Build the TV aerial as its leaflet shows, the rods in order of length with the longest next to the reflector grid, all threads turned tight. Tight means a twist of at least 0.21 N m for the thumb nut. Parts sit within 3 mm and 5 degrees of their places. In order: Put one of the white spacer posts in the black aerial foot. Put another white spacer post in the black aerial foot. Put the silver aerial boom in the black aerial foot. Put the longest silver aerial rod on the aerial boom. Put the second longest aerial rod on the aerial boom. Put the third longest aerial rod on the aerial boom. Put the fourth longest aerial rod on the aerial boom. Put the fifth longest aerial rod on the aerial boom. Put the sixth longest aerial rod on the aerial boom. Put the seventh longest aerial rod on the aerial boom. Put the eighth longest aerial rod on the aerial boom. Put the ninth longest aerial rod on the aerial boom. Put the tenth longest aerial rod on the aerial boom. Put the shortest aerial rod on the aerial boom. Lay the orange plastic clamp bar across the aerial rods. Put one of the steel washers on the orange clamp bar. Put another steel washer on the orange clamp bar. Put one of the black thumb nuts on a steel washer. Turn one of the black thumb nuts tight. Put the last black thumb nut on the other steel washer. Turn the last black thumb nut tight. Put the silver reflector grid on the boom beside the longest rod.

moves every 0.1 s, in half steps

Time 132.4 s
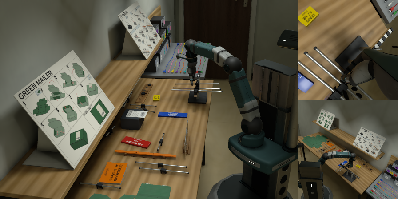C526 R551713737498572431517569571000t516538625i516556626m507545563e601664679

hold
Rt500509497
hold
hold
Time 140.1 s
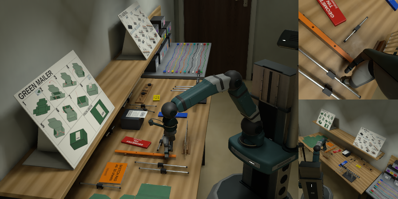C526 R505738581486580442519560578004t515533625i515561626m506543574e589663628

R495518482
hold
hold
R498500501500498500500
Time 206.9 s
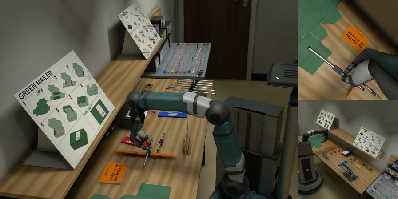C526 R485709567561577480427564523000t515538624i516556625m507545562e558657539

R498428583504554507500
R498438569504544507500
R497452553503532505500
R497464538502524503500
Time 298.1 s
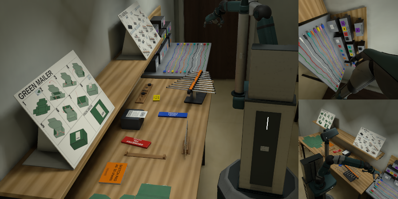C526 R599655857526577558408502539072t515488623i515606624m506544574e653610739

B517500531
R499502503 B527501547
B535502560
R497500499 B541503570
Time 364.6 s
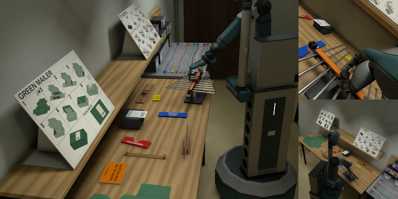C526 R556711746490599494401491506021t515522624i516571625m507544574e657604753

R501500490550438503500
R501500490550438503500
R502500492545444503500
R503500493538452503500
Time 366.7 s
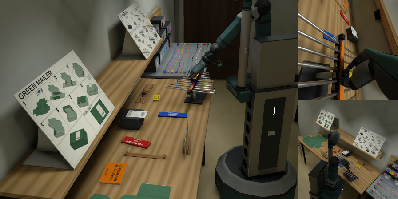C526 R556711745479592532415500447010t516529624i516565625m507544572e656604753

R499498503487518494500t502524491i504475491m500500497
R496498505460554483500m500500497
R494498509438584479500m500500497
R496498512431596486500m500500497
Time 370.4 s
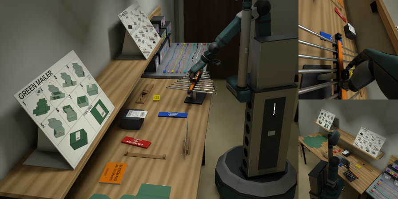C526 R556711746486595527411500455020t515522625i516571626m506543574e656604753

R500500500500500500500
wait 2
Rt500506500i499493500
hold
Rt500506500i500492500
Rt500505500i500497499
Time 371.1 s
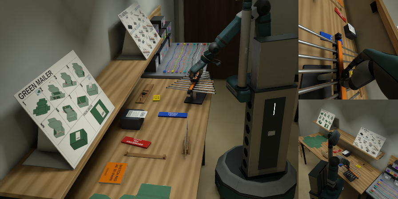C526 R556711746486595527410500455013t515528625i515567627m506543574e656604753

Rt500503499i501492498
Rt501513496i502483495m500500498
Rt502522492i504474491m501500497
Rt503526491i505471489
R499498503491514497500t503525491i505472489m500500497
R497498507469544490500m500500497
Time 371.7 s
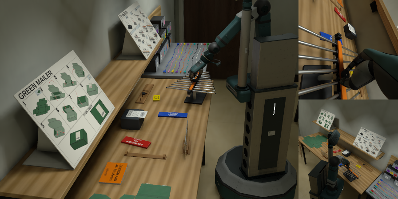C526 R556711745488596525409499458010t514529624i515564626m507543571e655604753

R497498509451570487500m500500497
R499498513446578491500t506525491m500500497
R502500513444580499500
R504500514442580507500t511525491m500500497
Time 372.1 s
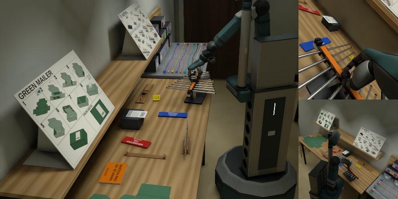C526 R556711745498600491400499509009t508530624i518564626m506543567e655604753

R506500513452566508500t513525491m500500497
R506502508474536505500
Rt514525491m500501498
R502500503
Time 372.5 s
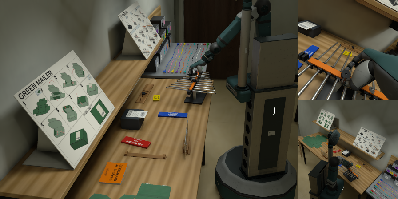C526 R556711746488595472407500538009t511530624i518564626m507544564e657604753

hold
R501500502500500500500t506514496i500484495
Rt500501500i500499500
Rt499498500i500502500m500499501
R502500503t500496500i501504500
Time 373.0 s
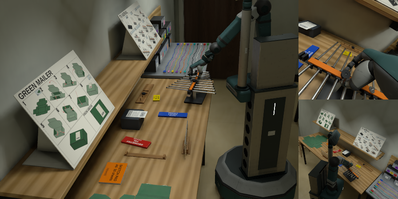C526 R556711746488595472407500538012t511528624i517567626m506544564e657604753

Rt501493500i500506499m500499502
Rt503493500i499506499m500500506
Rt503496500i498503499m500500506
Rm500500506
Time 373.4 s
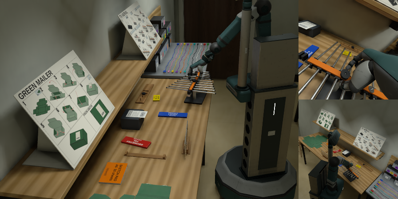C526 R556711746488595472407500538021t514522624i516572625m507543570e657604753

Rt502500500i499499500m500500504
Ri499499500m500500503
hold
Rm500500501
hold
R499500498507490500500
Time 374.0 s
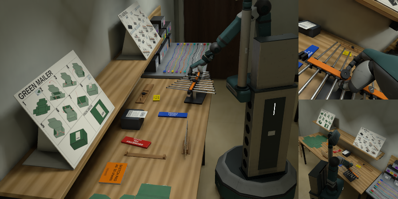C526 R556711746488595472407500538021t515522624i515572625m507543574e657604753

R499498496523472502500
R498498494536454503500
R498498494543446503500
R500500493545444503500
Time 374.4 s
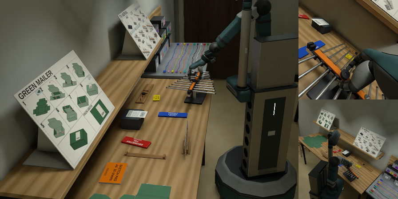C526 R556711746492599491401493510021t515522624i515572625m507543574e656604753

R501500490544442504500
R502500489544444504500
R502500492544444504500
R503502493541448504500
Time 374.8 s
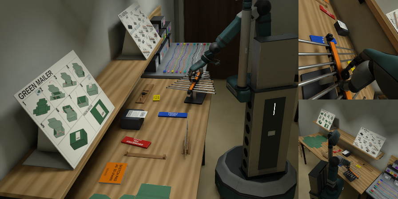C526 R556711746487597519405494468021t515522624i515572625m507543574e656604753

R503502493534456504500
R504502495524470503500
R502500496513484501500
hold
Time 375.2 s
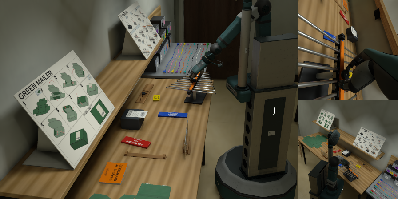C526 R556711745479592533415500447021t515522624i515572625m507543574e657604753

hold
R500500500
Rt500504500i500496500
hold
Ri500496500
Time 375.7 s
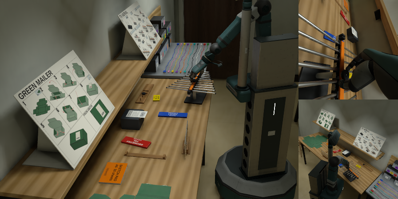C526 R556711745480592533415500447017t515524624i515569625m507543574e656604753

Rt500503500i500495500
hold
Rt500503500i500495500
Ri500501500
Rt500499500i500498499
Rt500507498i501490497m500500499
Rt501517496i503480494m500500497
Rt502524492i504474490
Rm500500497
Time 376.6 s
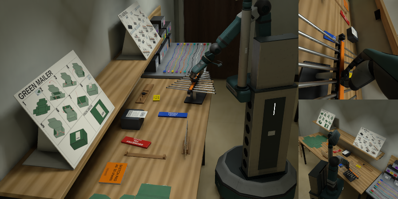C526 R556711745480592533415500447010t515529624i515564625m507543571e656604753

R499500503487518494500t502523492i505474490m500500497
R496498508460554483500m500500497
R495498511439584481500m500500497
R498500511431596486500t504523492m500500497
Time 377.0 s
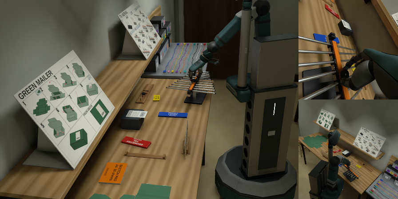C526 R555711746495599513403498477008t513530624i524562625m507543568e655604753

R504500509430598499500
R508502512428596512500t510523492m500500497
R508502512439578517500t514522492i495476489
R504500507466544511500t518520493m500501498
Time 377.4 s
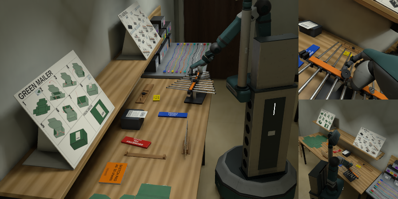C526 R556711746486594470409499541004t506534622i524563626m507543565e657604753

R501500504488514503500
Rt519521493i500474489m500501499
hold
Rt509513497i500485495
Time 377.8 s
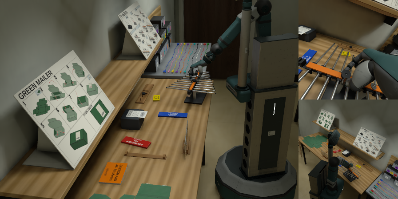C526 R556711746482592466411500546009t510530623i518564626m507545563e657604753

Rt500502500i500498500
Rt499499500i501502500
Rt499497500i501504500
Rt501493500i500506499m500499503
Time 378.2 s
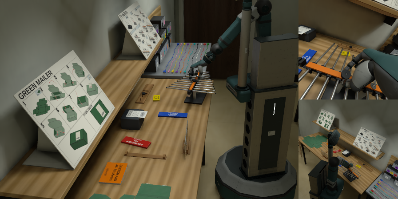C526 R556711746482592466411500546012t509528623i518567626m507545563e657604753

Rt504493500i498506499m500499506
Rt505495501i498503500
Rt504498501i498501500m500500506
Rt503500501i499499500m500500505
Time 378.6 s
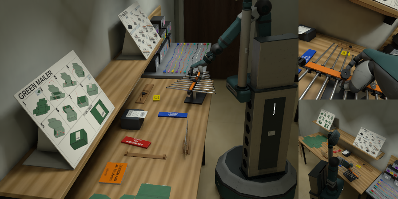C526 R556711746482592466411500546021t513522624i516572626m507544569e657604753

R500498500500500500500m500500504
hold
Rm499500502
hold
R500500500507490500500m500500501
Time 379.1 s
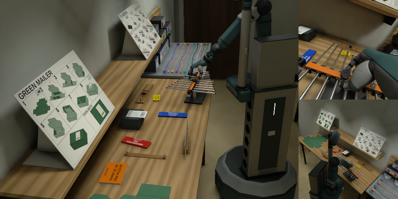C526 R556711746482592466411500546020t515522625i516571625m506543574e657604753

R498500497523472499500
R497498495538456499500
R497498492545448499500
R500498493545444499500
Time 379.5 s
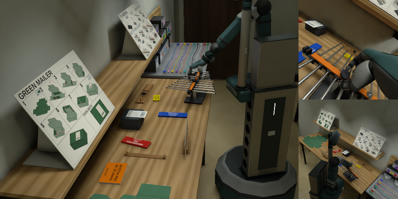C526 R556711746490598484402493520020t515522625i516571625m506543574e657604753

R499500491545444499500
R499500491545444499500
R501500490545444499500
R502500492540448499500
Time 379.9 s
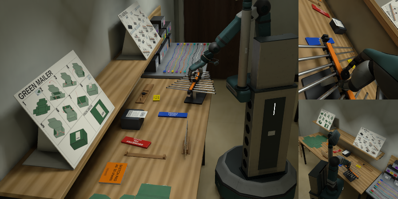C526 R556711746491599512403494478020t515522625i516571625m506543574e656604753

R503500493534456501500
R501500494524468501500
hold
hold
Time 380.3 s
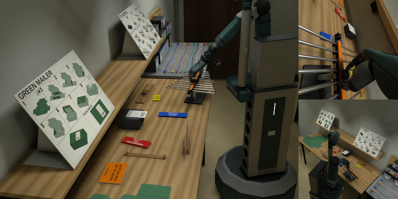C526 R556711746486595527411500455020t515522625i516571625m506543574e656604753

hold
Rt500505500i499495500
hold
Rt500505500i500495500
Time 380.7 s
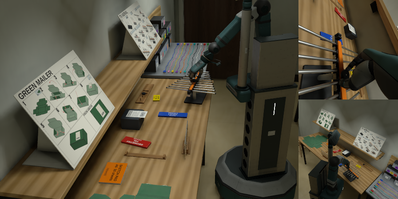C526 R556711745486595527410500455014t515526625i515568626m507543574e656604753

Rt500505500i500494500
Rt500501500i500499500
Rt501509498i502491498m500500499
Rt502518494i503482494m500500497
Rt503526491i504474490
R499500503491514497500m500500497
R497498507469544490500t503525491i504475490m500500497
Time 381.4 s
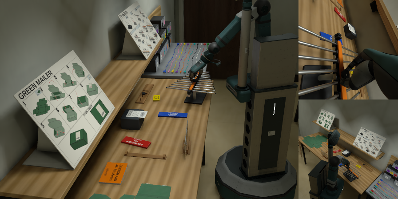C526 R556711745488596525409500458010t514529624i515565625m507543571e655604753

R497498509451568487500m500500497
R499498513444578492500t507526491m500500497
R501500516444580499500
R504502514442580507500t512526491m500500497
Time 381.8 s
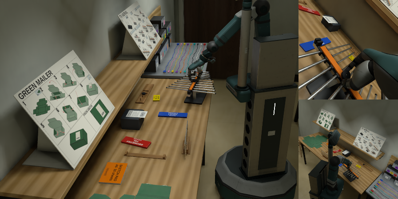C526 R556711746498600491400499509009t509529624i515564625m507544568e655604753

R505502511452564508500
R506500508474536505500i504476491m500500497
hold
Rt513525491m500501498
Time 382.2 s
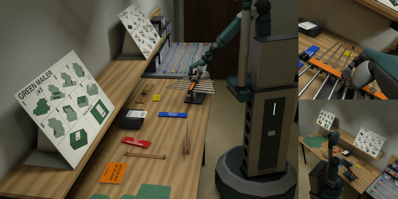C526 R556711745489595472407500537008t508531623i515564625m507544565e656604753

hold
Rt508514497i502486496
Rt500501500i500499500m500499501
Rt500498500i500502500
Rt501496500i500504500
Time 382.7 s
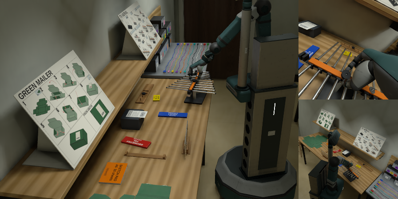C526 R556711746489595472407500537011t508529623i515567626m507544565e657604753

Rt503492500i500505499m500500502
Rt505493501i500505500m500500505
Rt505496501i500503500m500500506
Ri500501500m499500506
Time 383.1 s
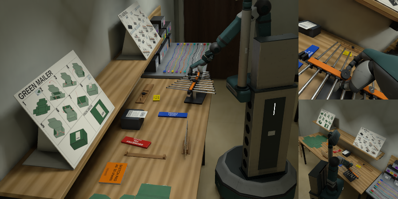C526 R556711746489595472407500538021t513522624i515572625m507543570e657604753

Rt502500500i500499500m499500505
Rt502500500
hold
R500500500
hold
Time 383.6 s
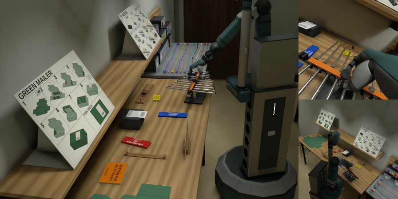C526 R556711746489595472407500538020t515522624i515572625m506543574e657604753

R500500500506492501500
R499500498520474501500
R498500494532458501500
R497498492539452500500
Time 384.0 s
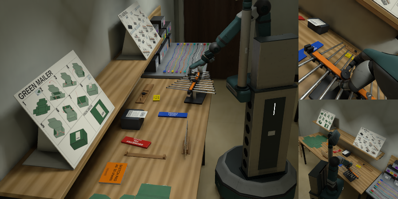C526 R556711746492599485402495518020t515522624i515572625m506543574e656604753

R500498493539450500500
R502500492539448500500
R502500492540448502500
R500500493540448502500
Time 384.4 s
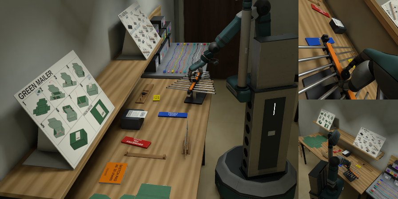C526 R556711746492599511402494480020t515522624i515572625m506543574e656604753

R500500493536454503500
R503500493530462502500
R502500496520474501500
R501500497510486501500
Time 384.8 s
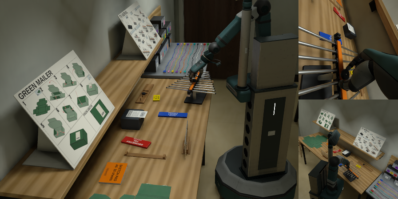C526 R556711746486595527410499456020t515522624i515572625m506543574e656604753

hold
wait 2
Rt500505500i500495500
hold
Rt500505500i500495500
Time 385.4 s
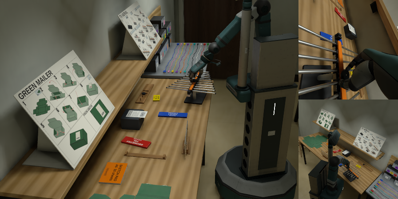C526 R556711745486595527411500455015t515525624i515568625m506543574e655604753

Rt500504500i500495500
Rt500499500i500495500
Rt500503499i500496499
Rt501514496i502487496m500500498
Rt502524492i503479492m500500497
R501500502489514495500t503526491i504476491
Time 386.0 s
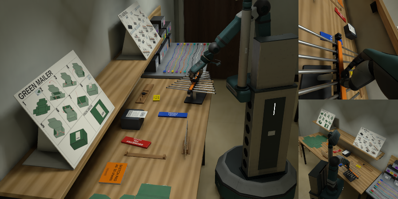C526 R556711745486595527411500455011t515528624i515565625m506543572e655604753

R499498506469544490500m500500497
R497498509451568487500i504476491m500500497
R499498513446580491500m500500497
R502500513443580497500t509525491m500500497
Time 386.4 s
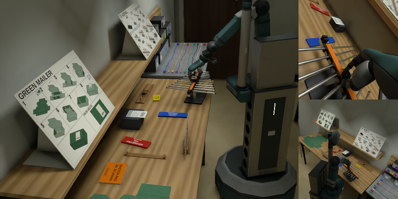C526 R556711745499600501400499494010t509529623i518564625m506543569e654604753

R504500517442580507500
R506502516452566511500t510524492m500500497
R505500511473536506500
Rt512523492m500500497
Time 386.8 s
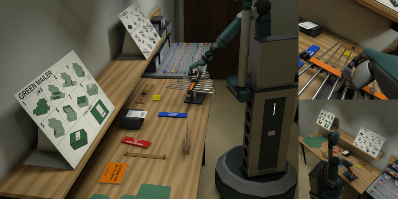C526 R556711745488595472407500537008t509531623i518564625m506543565e656604753

R502500506
hold
Rt507513497i500486496m500501500
Rt500501500i500499500m500500501
Rt500498500i500502500
Rt500496500i500504500
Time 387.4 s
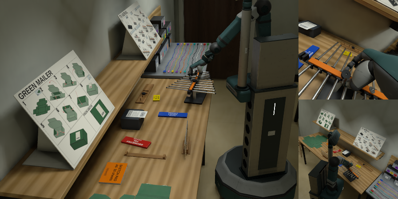C526 R556711746488595472407500538010t509530623i518566626m506544564e657604753

Rt502493500i500505499m500500502
Rt504493501i499505500m500500506
Rt504496501i498502500m500500506
Rt504498501m500500506
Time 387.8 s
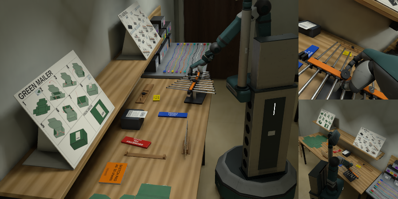C526 R556711746488595472407500538020t512523624i517572626m506543569e657604753

Rm500500504
Ri499500500m500500503
hold
hold
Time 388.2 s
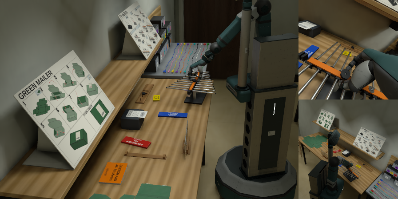C526 R556711746488595472407500538020t515522624i515571626m506543573e657604753

R499500498514482500500m500500501
R499500496529462500500
R498498494539452500500
R500498493539450500500
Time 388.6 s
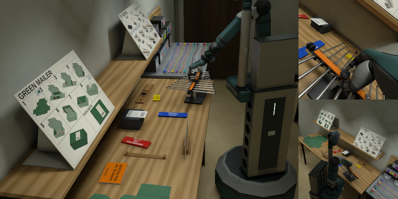C526 R556711746493599489401494512020t515522624i515571626m506543574e656604753

R500500493539448500500
R501500490540448502500
R501500490540448502500
R502500492537450502500
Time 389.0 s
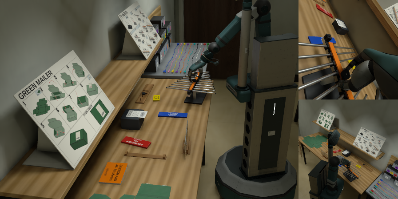C526 R556711746491599515404495474020t515522624i515571626m506543574e656604753

R501500494532458501500
R501500494526468502500
R501500497513482501500
hold
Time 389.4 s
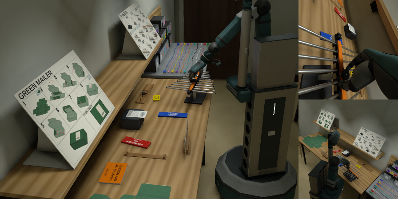C526 R556711746486595527410500456020t515522624i515571626m506543574e656604753

R500500500500500500500
hold
Rt501505500i500494500
hold
Rt501505500i500494500
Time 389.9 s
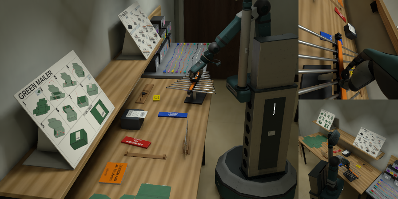C526 R556711746486595527410500456015t515525624i515568626m506543574e656604753

Rt500504500i500499500
Rt500504500
Rt500504499i500493498
Rt501513496i502483495m500500498
Rt502522492i504474491m500500497
R500498500497504499500t503524491i505473490m500500497
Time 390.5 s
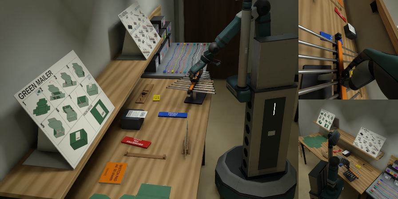C526 R556711745486595527410500456010t515529624i515565625m506543572e655604753

R498498504478530493500t503524491i504474490m500500497
R497498507457560486500m500500497
R498498508446576488500t504525491m500500497
R500498514443580495500t509525491m500500497
